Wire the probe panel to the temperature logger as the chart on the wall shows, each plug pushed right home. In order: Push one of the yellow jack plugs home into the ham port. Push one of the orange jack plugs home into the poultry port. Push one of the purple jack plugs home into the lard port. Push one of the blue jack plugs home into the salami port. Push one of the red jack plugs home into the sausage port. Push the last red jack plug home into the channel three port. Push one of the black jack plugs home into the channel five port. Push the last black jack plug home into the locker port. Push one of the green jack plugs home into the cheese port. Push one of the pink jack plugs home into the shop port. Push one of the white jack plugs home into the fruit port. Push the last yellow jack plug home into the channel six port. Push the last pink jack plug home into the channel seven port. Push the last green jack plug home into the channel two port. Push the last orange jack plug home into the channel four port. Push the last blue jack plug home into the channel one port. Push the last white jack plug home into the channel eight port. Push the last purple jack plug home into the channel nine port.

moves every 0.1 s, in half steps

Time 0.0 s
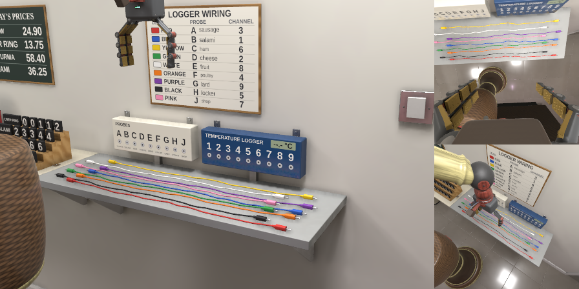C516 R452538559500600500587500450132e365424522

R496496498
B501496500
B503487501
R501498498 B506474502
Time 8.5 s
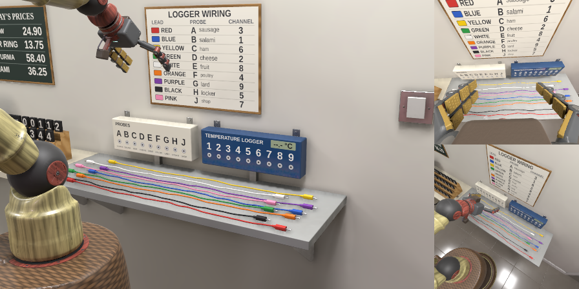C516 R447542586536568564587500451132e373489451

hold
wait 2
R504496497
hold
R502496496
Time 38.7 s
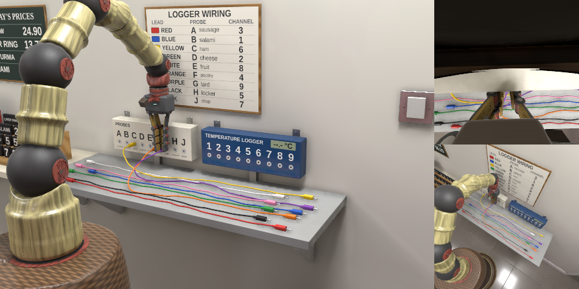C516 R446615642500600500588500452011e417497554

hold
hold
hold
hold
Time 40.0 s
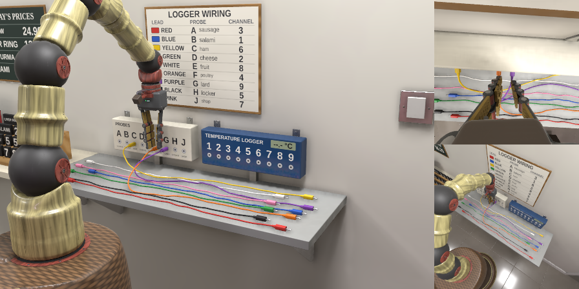C516 R438611638500600502594500465022e412492547

R390492474500426500500
R386498487497418501500
R386500495497416501500
R390498501497416501500
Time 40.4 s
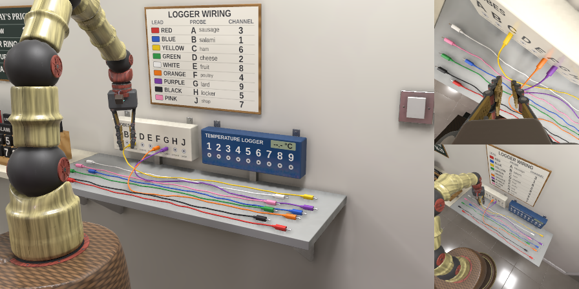C516 R417610634501600501599499512022e403489543

R392498502499416502500
R397508513499418502500
R408526523499420502500
R427556530498432504500
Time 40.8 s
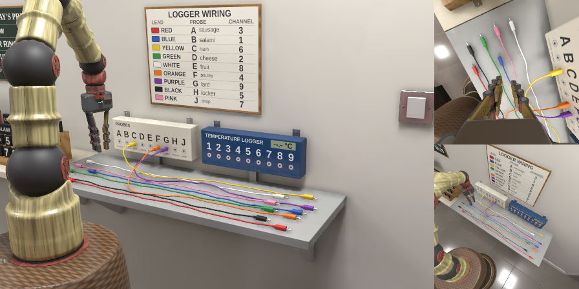C516 R393613637501600500570499572022e396491546

R447576529498446504500
R472572520499468502500
R487548507502486501500
R498520499504496502500
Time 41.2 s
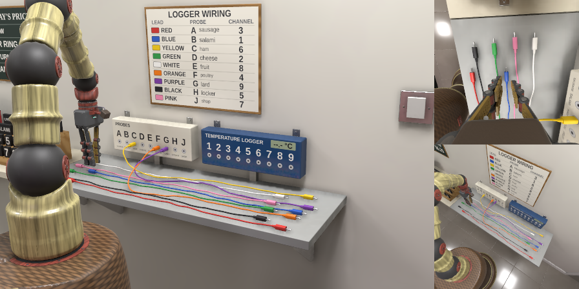C516 R385627642500600499548501588022e392498556

R502504496
hold
hold
hold
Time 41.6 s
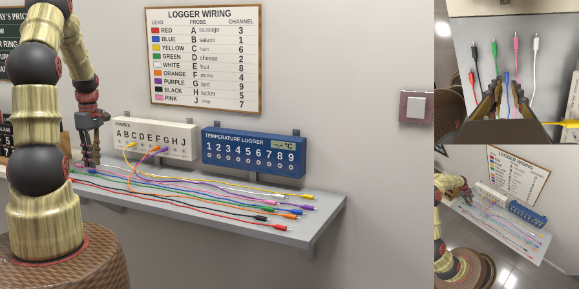C516 R385628642500600500548501588022e392498556

hold
hold
R502504496
R502514496500502500500
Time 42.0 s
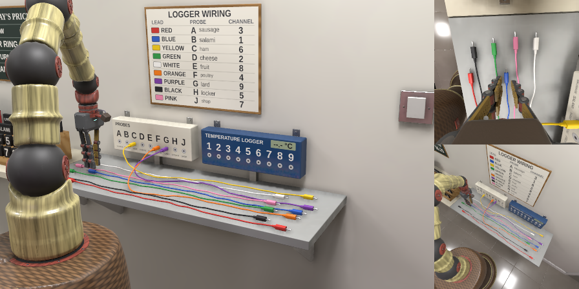C516 R385629642500600500548500588022e392498557

R502522496
R501520498
R501514498
R501508498
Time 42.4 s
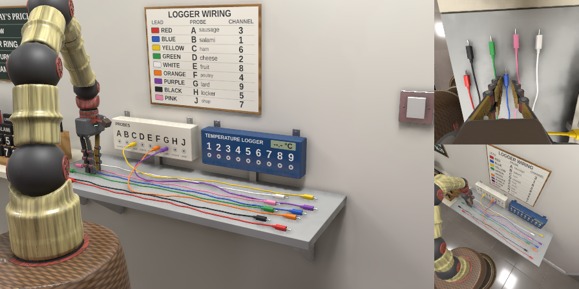C516 R385633642500600499549501587022e392500559

hold
R500498496
R500496496500500500478
hold
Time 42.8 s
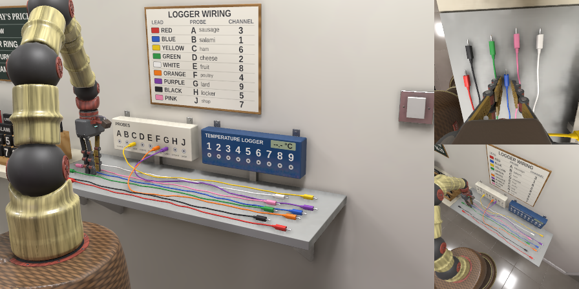C516 R385634642500600499549501587022e392500559

hold
hold
hold
hold
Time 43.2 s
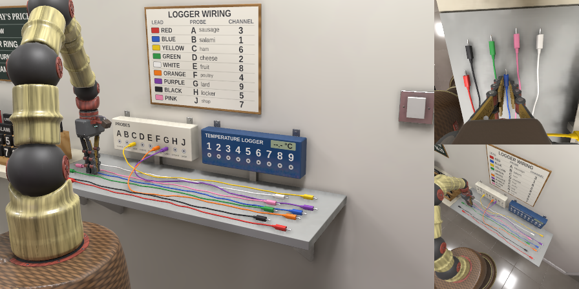C516 R385634642500600499549501587012e392500559

hold
hold
hold
hold
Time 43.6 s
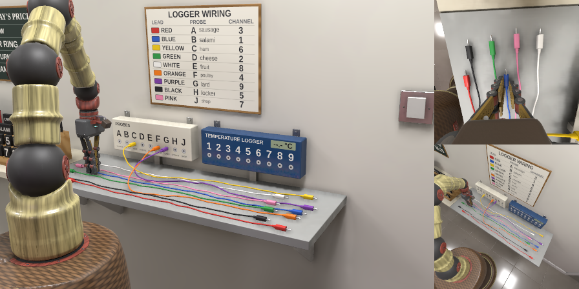C516 R385634642500600499549501587011e392500559

R504480500500508500500
R509458504500520500500
R516428513502538501500
R523414516500554500500
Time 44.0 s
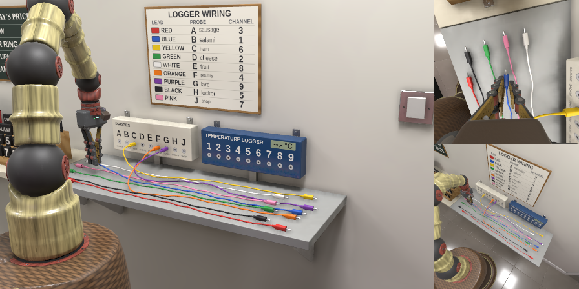C516 R387624644499600500565500576011e393498556

R528424521500566500500
R528450521500572500500
R529478523500574500500
R529490523501574498500
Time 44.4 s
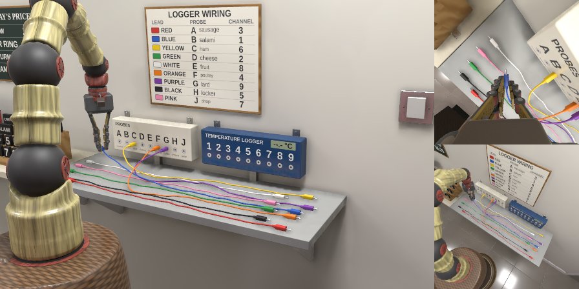C516 R393615649499600500594501533011e396496555

R529498521501574498500
R529496521503574499500
R530496520502574501500
R529494521502570501500
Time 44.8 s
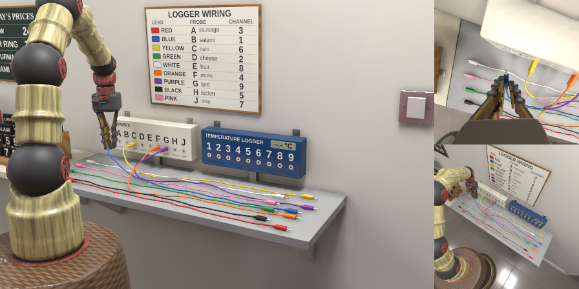C516 R399615654500600501598500480011e398498559

R527496522502560501500
R524498523503546499500
R517498515501528498500
R510498507500514500500
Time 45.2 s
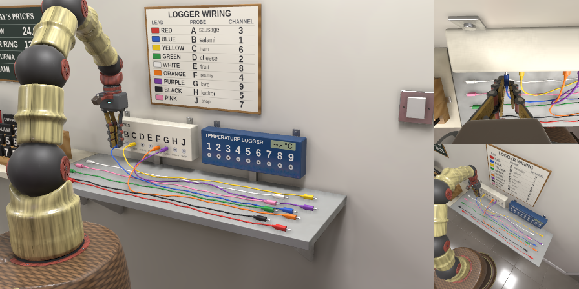C516 R404615659501600501588500453011e400500562

R505494503
hold
hold
hold
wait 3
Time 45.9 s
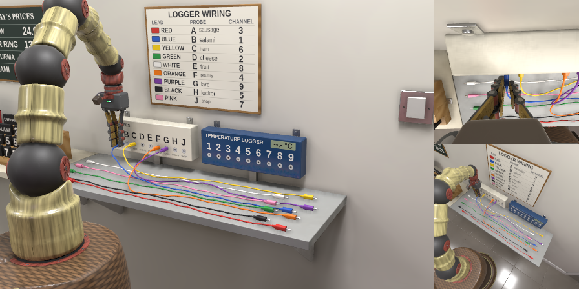C516 R404615659500600502588501452011e400501563

R503496504
R506496510
R508498511
R507498508
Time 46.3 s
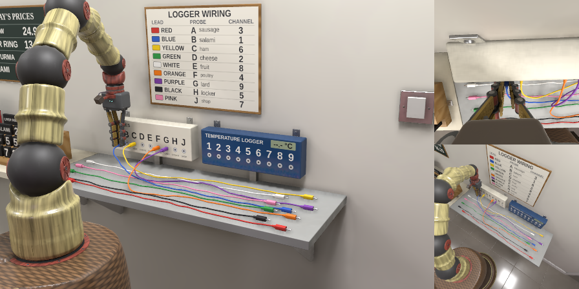C516 R405615661500600501588500452011e401502564

R504496504
R504494504
hold
R503494504
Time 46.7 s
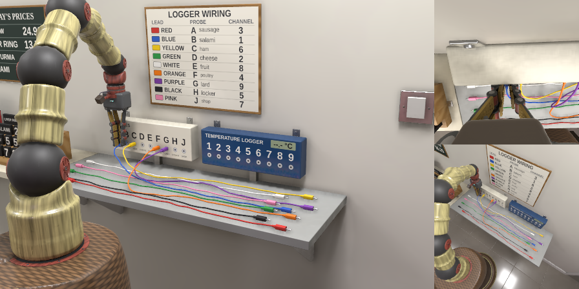C516 R406615662500600501588500452011e401503565

hold
hold
R505494507503500499500
R509494513
